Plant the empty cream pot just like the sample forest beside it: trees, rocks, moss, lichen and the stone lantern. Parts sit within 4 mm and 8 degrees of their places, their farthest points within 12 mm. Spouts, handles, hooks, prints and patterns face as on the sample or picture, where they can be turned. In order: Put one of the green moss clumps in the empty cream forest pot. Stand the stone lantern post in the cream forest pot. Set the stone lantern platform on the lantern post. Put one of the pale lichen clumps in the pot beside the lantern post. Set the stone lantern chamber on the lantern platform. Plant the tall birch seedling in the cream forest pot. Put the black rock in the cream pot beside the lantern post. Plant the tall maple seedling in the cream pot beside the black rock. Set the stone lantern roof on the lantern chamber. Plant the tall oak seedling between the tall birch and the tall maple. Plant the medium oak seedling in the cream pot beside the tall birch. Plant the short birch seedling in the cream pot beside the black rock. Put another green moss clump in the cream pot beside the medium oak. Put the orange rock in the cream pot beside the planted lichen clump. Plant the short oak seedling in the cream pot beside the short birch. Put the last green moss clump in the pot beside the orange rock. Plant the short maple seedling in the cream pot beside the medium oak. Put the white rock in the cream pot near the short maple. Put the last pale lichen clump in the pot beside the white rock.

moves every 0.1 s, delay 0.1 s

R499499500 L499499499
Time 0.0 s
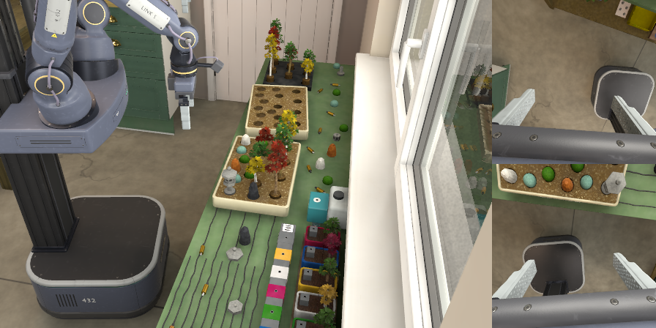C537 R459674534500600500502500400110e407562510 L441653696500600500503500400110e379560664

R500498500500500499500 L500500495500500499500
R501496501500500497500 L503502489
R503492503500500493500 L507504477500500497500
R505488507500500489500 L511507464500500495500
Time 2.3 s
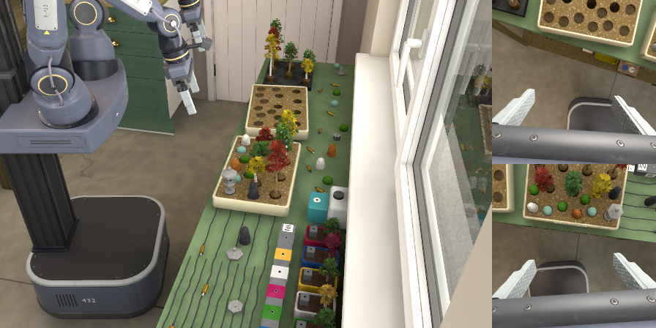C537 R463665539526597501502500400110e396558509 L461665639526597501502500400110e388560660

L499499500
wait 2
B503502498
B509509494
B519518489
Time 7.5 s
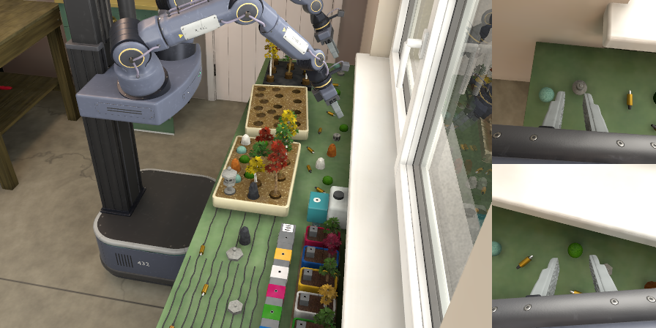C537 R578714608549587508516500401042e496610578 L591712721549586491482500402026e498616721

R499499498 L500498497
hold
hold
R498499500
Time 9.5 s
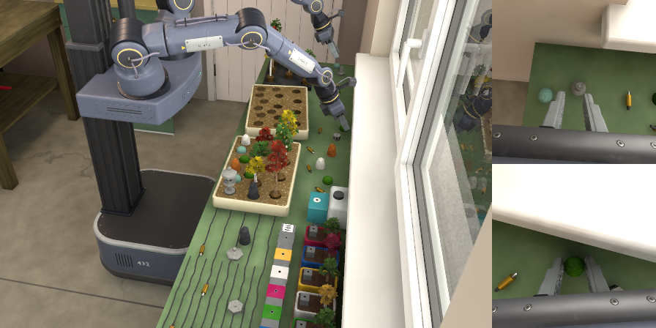C537 R586728609549587508516500401030e500629579 L592711721549587491482500402026e498616721

hold
hold
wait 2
R499499499500500499497
R499499499500500499496
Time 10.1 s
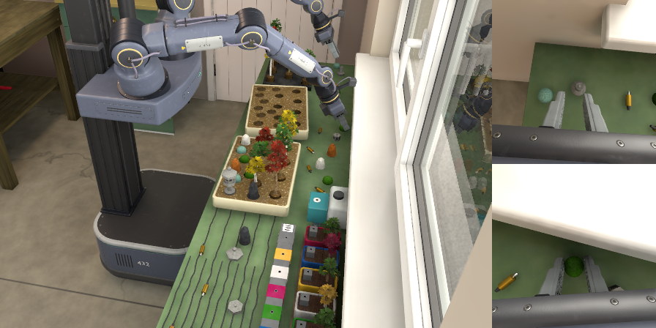C537 R586728609549587508516500401028e500629579 L592711721549587491482500402026e498616721

R499499499500500500509
R499499499500500500509
R498499499500500500509
hold
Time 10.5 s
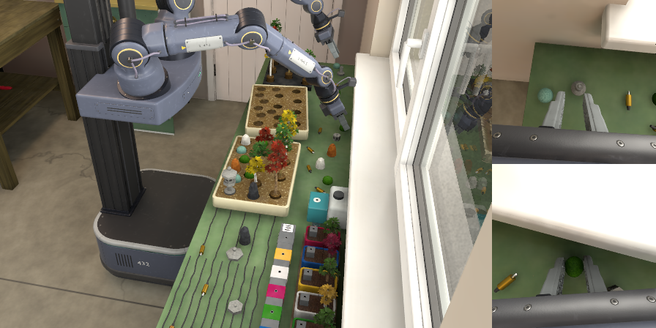C537 R586728609549587508516500401026e500628579 L592711721549587491482500402026e498616721

R499499500500500500509
hold
hold
hold
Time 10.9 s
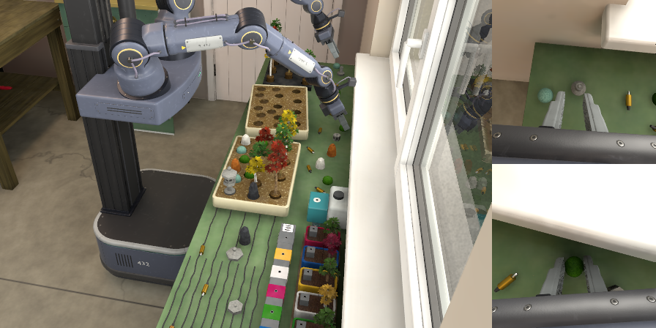C537 R586728609549587508516500401026e500628579 L592711721549587491482500402026e498616721

R497493499
R493486500
R482479503
R470478506
R459475509
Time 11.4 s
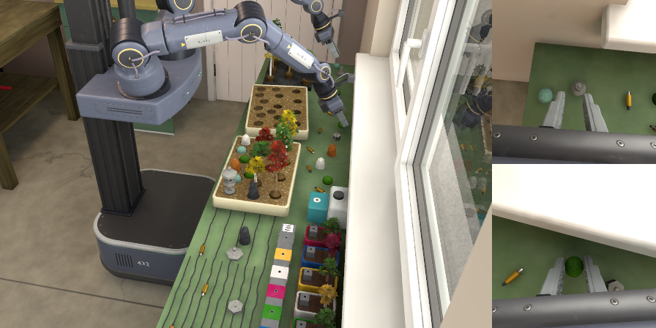C537 R581722610550586508516500401026e497617581 L592711721549587491482500402026e498616721

R453475510
R450476510
R450478509
R447481509
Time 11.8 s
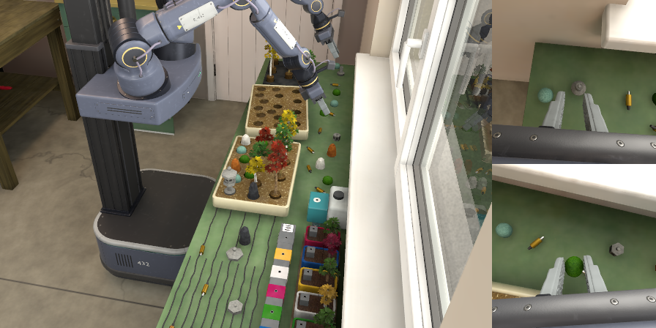C537 R562712613550586508516500401026e487597593 L592711721549587491482500402026e498616721

R447486509
R445492511
R446497511
R447501511
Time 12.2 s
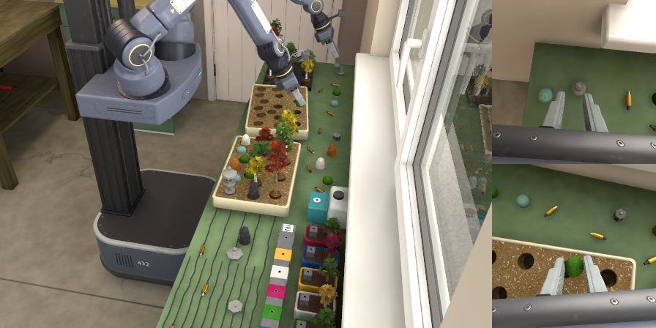C537 R540707617550586508516500401026e471588611 L592711721549587491482500402026e498616721

R452503510e463501542
R464505507e471505533
R477506505
R489504502
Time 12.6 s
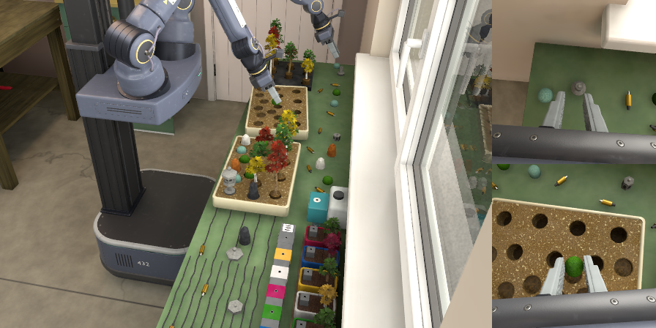C537 R524709621550586508516500401026e458589625 L592711721549586491482500402026e498616721

hold
hold
hold
hold
hold
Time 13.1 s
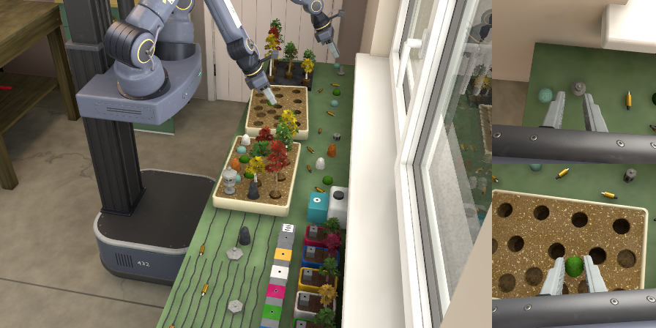C537 R522710621549587508516500401026e458589626 L592711721549587491482500402026e498616721

R499500500
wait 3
R499506499
R499513499
R499516499
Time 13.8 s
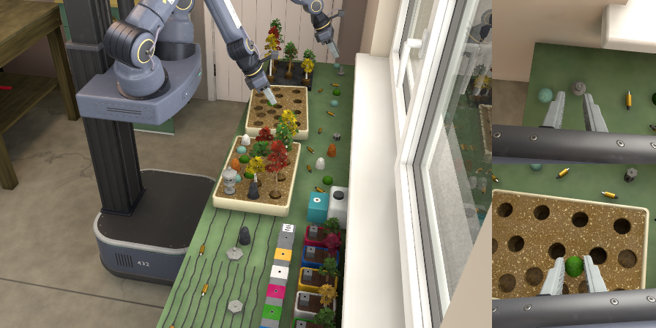C537 R522712621549587508516500401026e458592628 L592711721549586491482500402026e498616721

R499515499
R499513499500500501500
R499510499
R499505500
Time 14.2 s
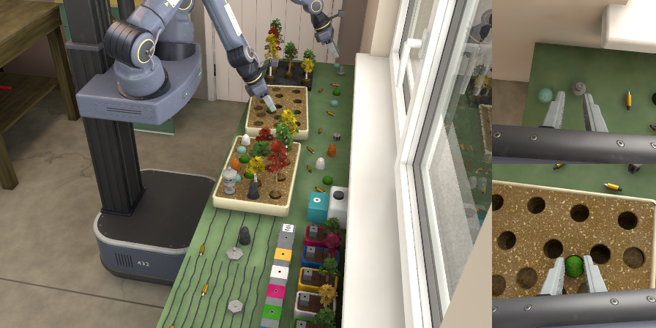C537 R522717621549587508516500401026e460597630 L592711721549587491482500402026e498616721

hold
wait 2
R499499499500500500510
hold
hold
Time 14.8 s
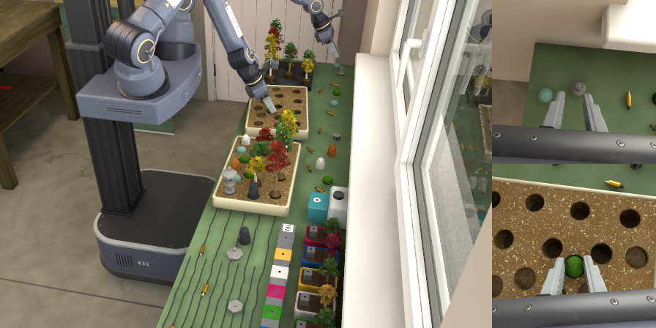C537 R522719621548587507516499401026e460598630 L592711721549587491482500402026e498616721

hold
hold
hold
R499498500 L499499499500501500500
R496493499 L501504498500503500500
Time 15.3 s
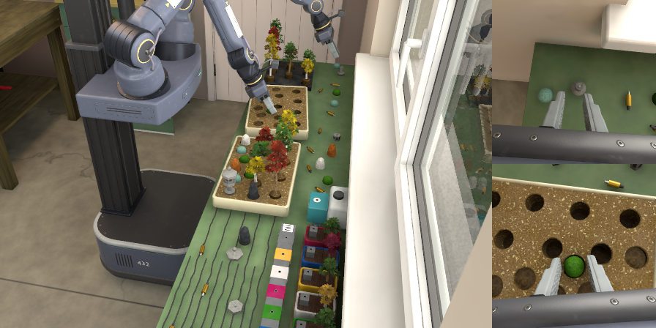C537 R522719621548587508516500401036e460598630 L592711721549587491482500402026e498616721

R493486498 L503510496500506500500
R492479492 L506518493500510500500
R493474484 L508522491500513500497
R494468470500503500500 L509522492500510500500
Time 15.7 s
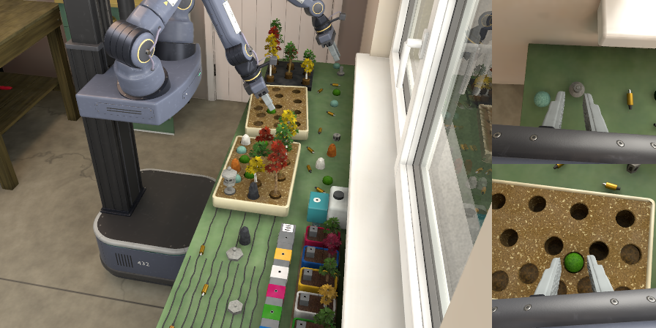C537 R520712619549587508516500401036e458590626 L594717719548587485471500404026e500626722

R495465459500505500507 L508517494500505500500
R494465452500507500500e497467466 L507513495500502499497
R495469451500507499500e497471465 L505510496
R496477462500506499500e498478470 L502505498501500500497
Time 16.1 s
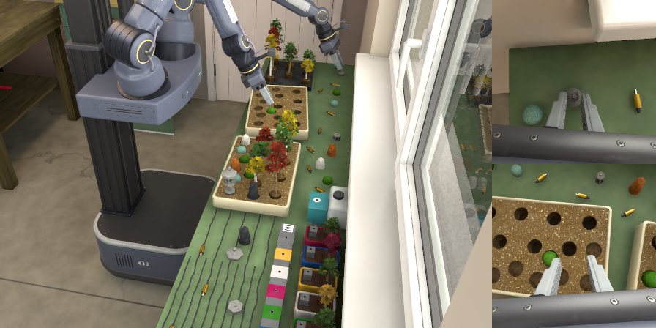C537 R518700605549587505510500401040e457579615 L597724717546587482464500407020e502634720

R497486474500504500500e499487478
R498493488 L499499500500499500497
L499499500
L499499500500500500497
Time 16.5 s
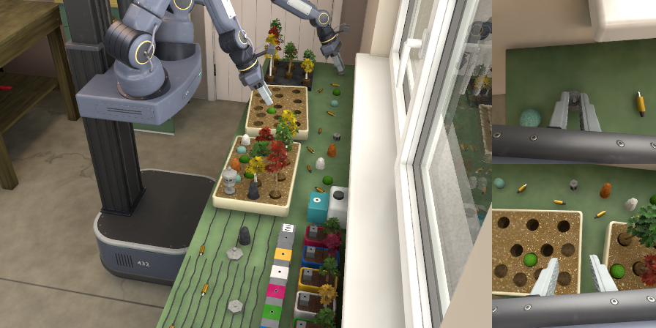C537 R517693593549587502504500400043e456572606 L598725717547587482465500406014e503635719

hold
hold
R499495492 L497493499500500500496
R500490483 L494485497500500500509
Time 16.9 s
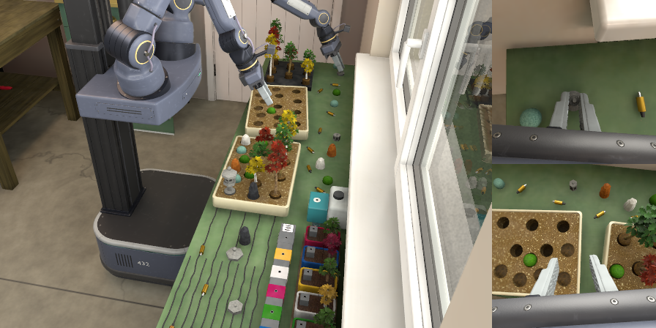C537 R517693593549587502504500400043e456572605 L598725716546587482464500407013e503635719

R499484469500503500500 L488474490
R498478458500505500500 L482467479500501499500
R496475449500506500500 L477463470500502500500e488453503
R495476447500506500500 L474464463500502500500e488453498
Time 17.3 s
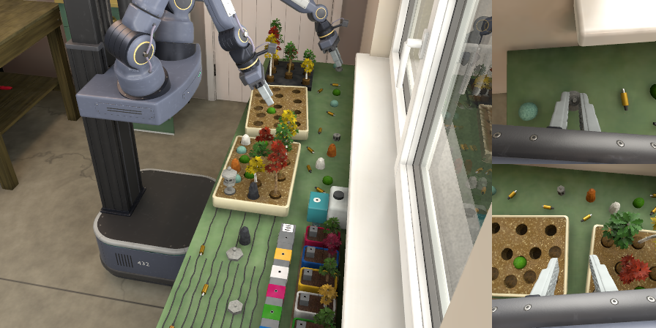C537 R517686580549587500500500400043e455564587 L593715711547586482464500407013e499619721

R494479447500506500500 L473467459500502500500
R493481446500507499500 L473471456500503500500
R491482443500507499500 L472475453
R490485445500507500500 L472480452500503501500
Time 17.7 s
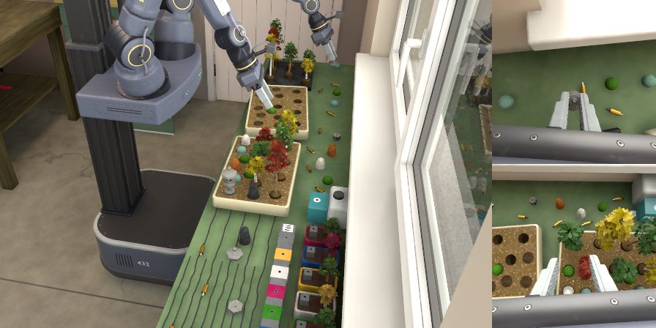C537 R516678558550587495491500400043e447558562 L583702694546587481461501408014e495600715

R490488443500508500500 L472484450
R489492443500508500500 L473488449500503500500
R488495442500508500500 L472493448499503500500
R486498443500508500500 L471497450500503500500
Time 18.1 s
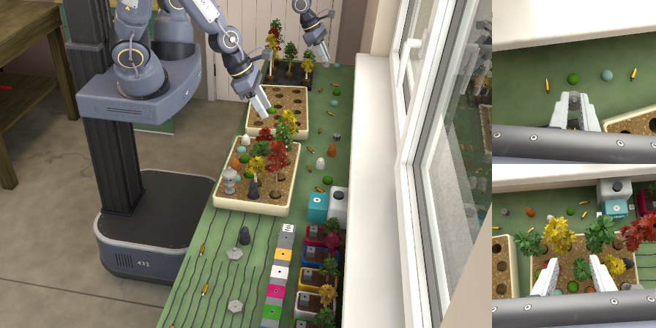C537 R512674535549587490480500402043e436560541 L572697673545587479458500409014e495588702

R486501443500508500500 L470501450500503500500
R486505441500508500500 L470504449500503500500
R486508441500508500500 L469508450500503501500
R485511442499508500500 L467510451
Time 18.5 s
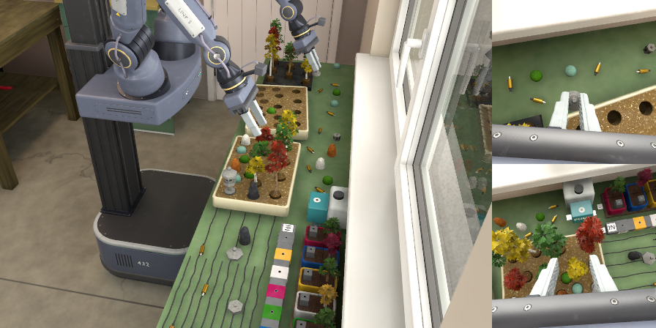C537 R508674512547587485470500405043e431564530 L560698653544587477454500411014e496581683

R485513444499508500500 L465511453500502500500
R486514446500508500500 L464511455500503500500
R486516445500508500500 L463511457500503500500
R486519445500507500500 L461510457500502500500
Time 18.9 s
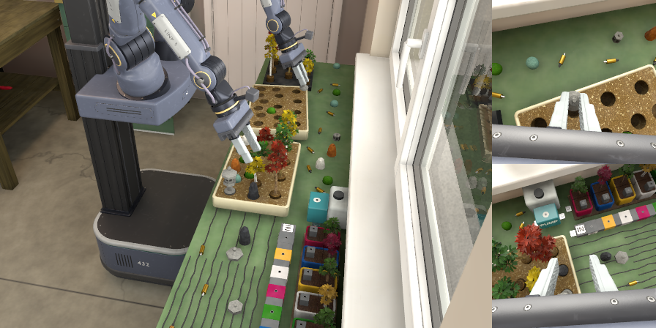C537 R503679492546587481461500408043e430568523 L549702636543587476452500412014e496579664

R487521447500507500500 L459509459500502500500
R488521449499507499500 L458508461
R489522450499507499500 L456506463
R489523450499507500500 L455503464
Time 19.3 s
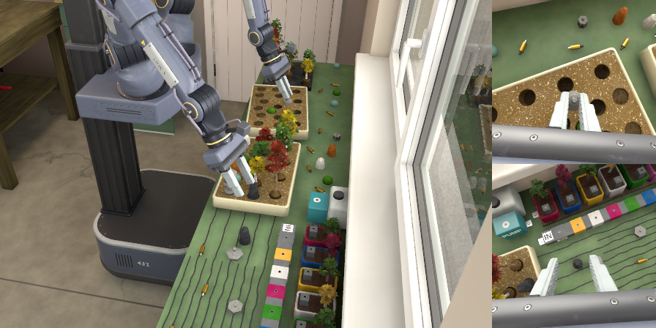C537 R498689467544587476451500413043e428581507 L531707616543587475449500414014e487579635

R489525450500507500500 L455501466
R490526452500507500500 L457500469500501500500
R490527452500507500500 L466501477
R492527453499506500500 L477501486
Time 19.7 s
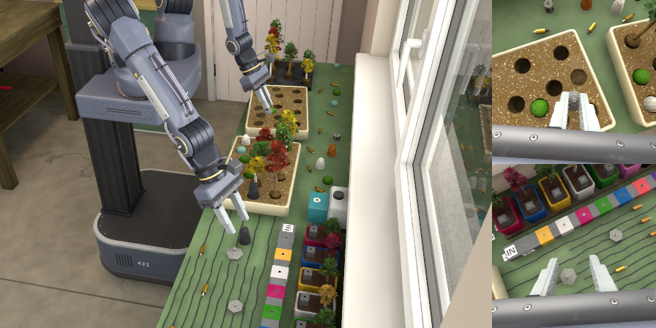C537 R495700446541587472443501418043e428595497 L513707602543587475449501414014e472580619

R493528455499506500500 L488501495
R494528458499506500500e500545482
R496523468499504500500e500539486
R497515481499503500500e502525492
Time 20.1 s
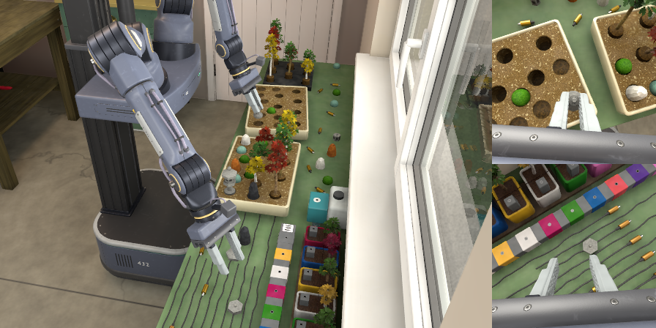C537 R492712428538587469436500423043e428612490 L509708600542587475449500414014e469580617

R499507492e504512497 L500499501
hold
hold
hold
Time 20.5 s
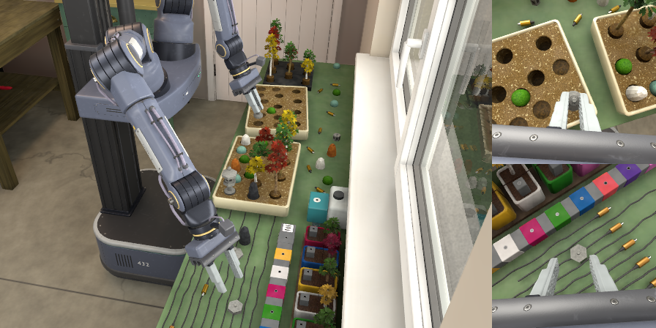C537 R492715424538587467435500424043e429615489 L509708600542587475449500414014e469580617

R500498501
hold
hold
L499500503
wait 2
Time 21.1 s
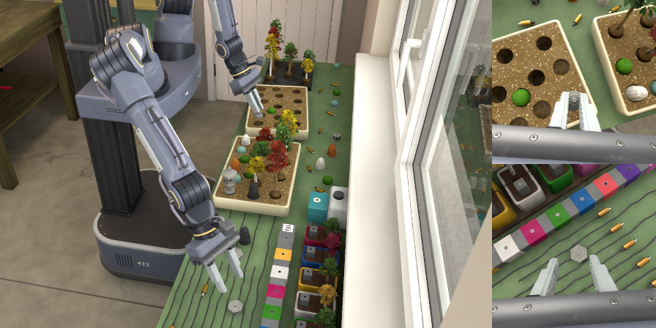C537 R492715424538587467435500424043e429615489 L509708600542587475449500414014e470580617

hold
L501506500
L501513501
L501516501
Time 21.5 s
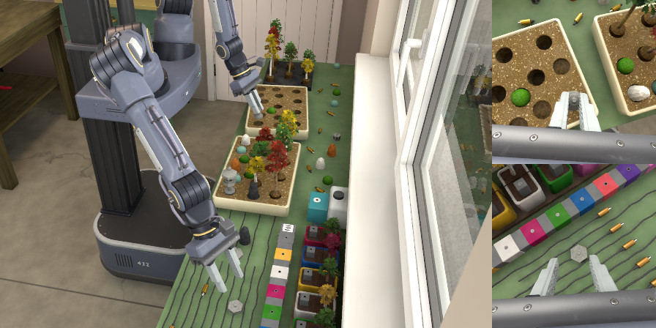C537 R492715424538587467435500424043e429615489 L509711600542587475449500414014e471582616

L500515501
L500513501
L500510501
L499505501
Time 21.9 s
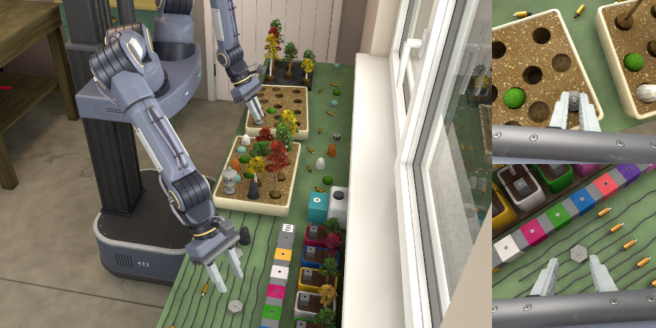C537 R492715424538587467435500424043e429615489 L510716600542587475449500414014e474587613

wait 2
L500501501500500500504
L500500501500500500510
L500500501500500500506
hold
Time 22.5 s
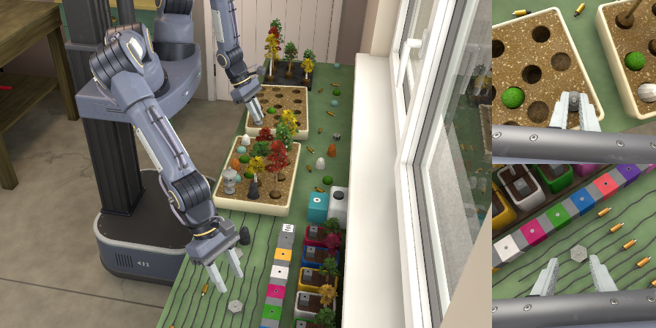C537 R492715424538587467435500424043e429615489 L510716600543587475449500414016e474588613

hold
R499499501 L499498501
R500504499 L497493502
R500512496 L495487504
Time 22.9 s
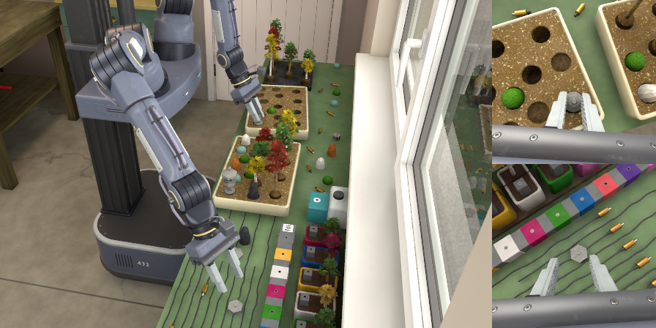C537 R492716424538587467435500424043e429616489 L509716601543587475449500414020e474587613

R502521492500501500500 L496481508
R503525490 L501479513500499500500
R505522492 L513479523500497500500
R504515494500500499493 L525482532500495500523
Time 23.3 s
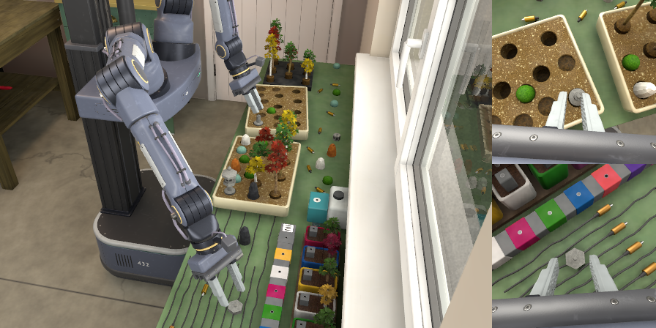C537 R494725420537587467434500425043e432626487 L510708606543587476450500413020e473579620

R504510496 L536488537499493500500
R503508497 L540495536500492500500
R503504499 L534499527500493500500
R500501500500500500493 L522500516500496500500
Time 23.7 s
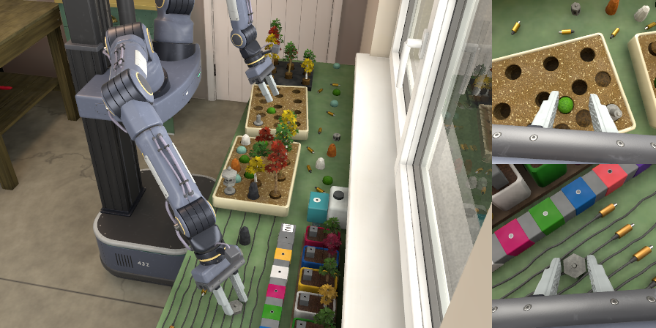C537 R495729419538587467434500425036e433632487 L525705619545587480459500409043e483577634

L510500508
R499499501500500500493 L503500504500499499500
hold
hold
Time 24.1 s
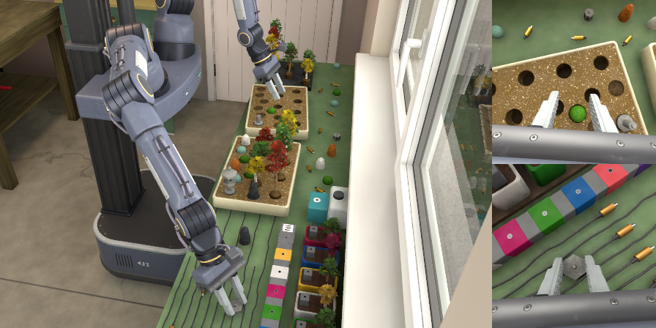C537 R495729419538587468434500425030e433632487 L528705621546587481461500408043e485578635

R499499501500500500504
hold
hold
R500498502
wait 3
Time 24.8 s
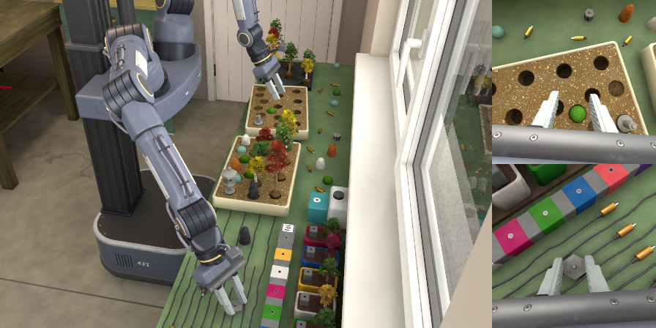C537 R495729419538587468434501425030e433632487 L528705621546587481461500408043e485578635

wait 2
R498492502 L504500504
R497484506 L512501508
R499472514 L524503516500498500500
R501463523 L533504522500495500500
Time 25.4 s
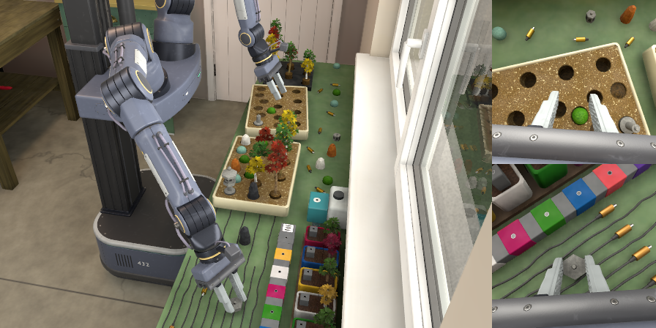C537 R495726420538587467434500425030e432625488 L531705623546587481461500408043e488579639

R503456531 L540504527500494500500
R505455536 L542504529500493500500
R506457538 L542504530500493500500
R507457541500499500500 L543505530500493500500
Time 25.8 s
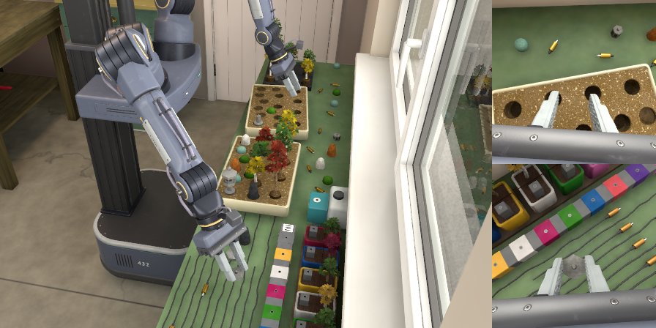C537 R496709433538586467434500425030e433602494 L547707634547587485469500405043e497583650

R507460543 L542506530499494499500
R508462544500499500500 L542506529500495499500
R508465546 L539507528500495500500
R508467548500499500500 L537507525500495500500
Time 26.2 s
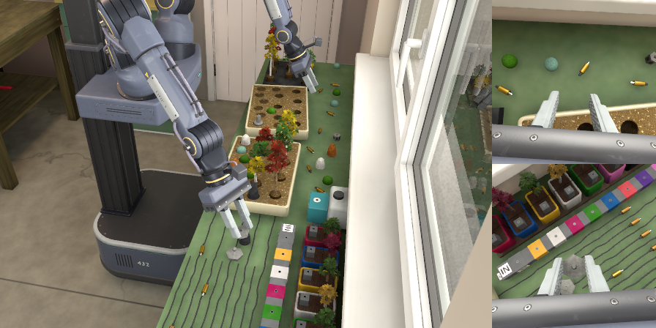C537 R499695448538586467435500424030e434588503 L562710645548587488476500403043e502587658

R508470549 L527508518
R508472551500498500500 L517507511500498499500
R508475552 L507503505
R508479552 L502500502
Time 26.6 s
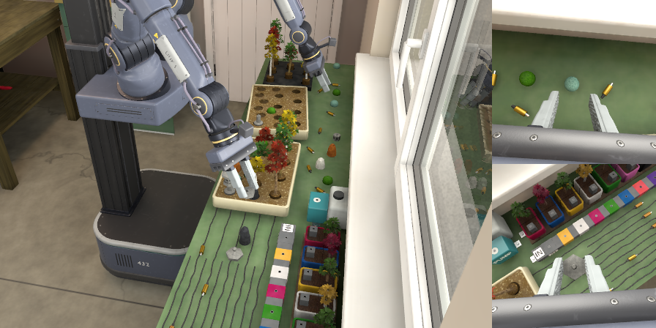C537 R502681470539586468436500423030e437570522 L575714653549587491481500402043e508594665

R508482554501499500500 L500499501
R508485556
R507488557500498501500e504484534
R507491557
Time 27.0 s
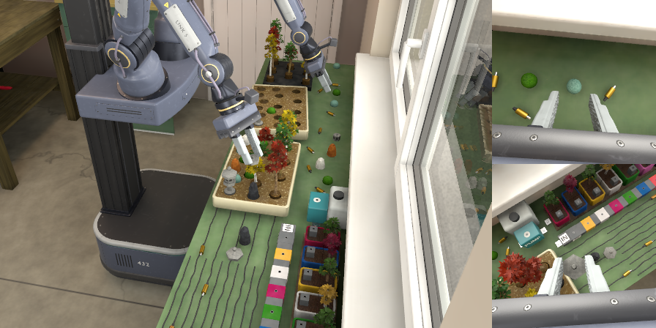C537 R505674493539587469437501422030e438562537 L575714653549587491481500402043e508594665

R507494557500499500500
R507497559501499499500
R506499559500498500500
R505502559500498500500
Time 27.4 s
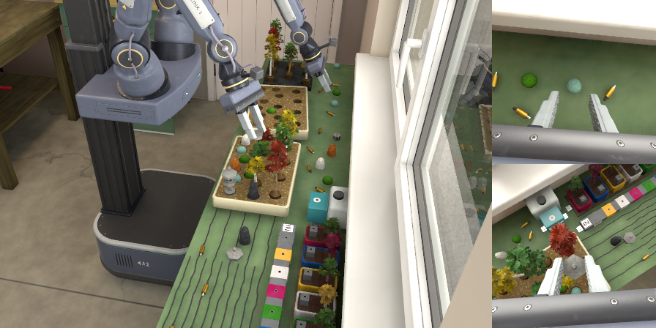C537 R507673515540587470439500421030e441558553 L575714653549587491481500402043e508594665

R505505559
R505507558
R504509557500499500500
R503511556501498500500
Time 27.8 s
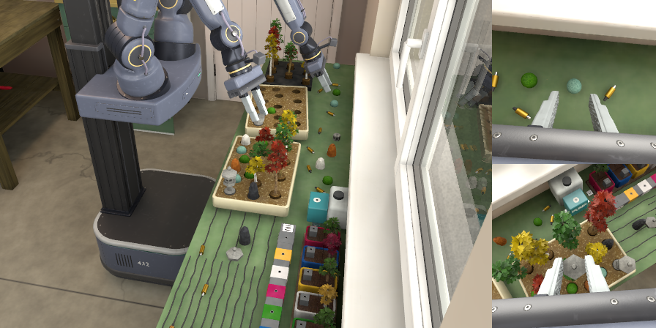C537 R509675539540587470440500420030e447558576 L575714653549587491481500402043e508594665

R502514556501498500500
R501515555
R501516554500499500500
R501518555
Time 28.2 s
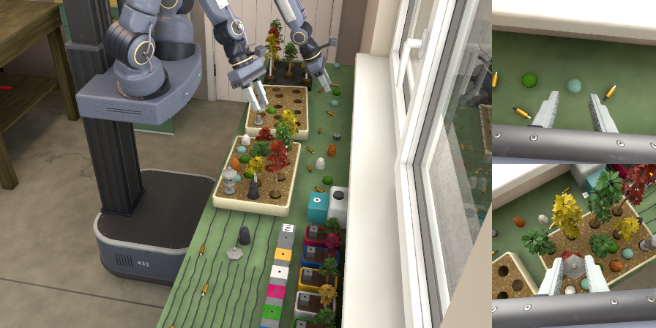C537 R510681562540587471441500419030e448564597 L575714653549587491481500402043e508594665

R501521554501498500500
R500523554
R499524551
R499525550500499500500
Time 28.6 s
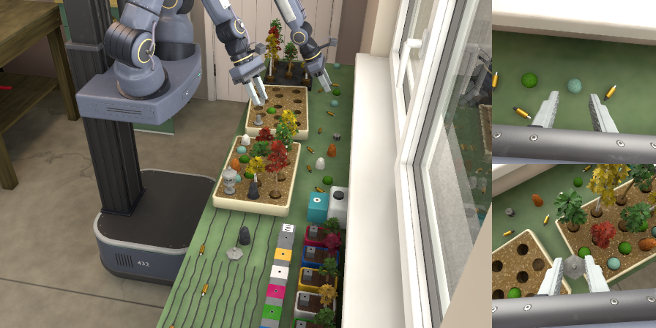C537 R510690584541587472442500418030e448572614 L575714653549587491481500402043e508594665

R499525541
R499524532
R499519517501499500500
R499514506
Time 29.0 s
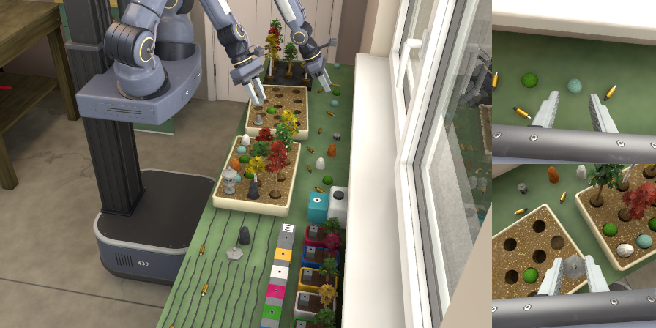C537 R510700600541587472443500418030e448582625 L575714653549587491481500402043e508594665

R499507500
hold
hold
hold
hold
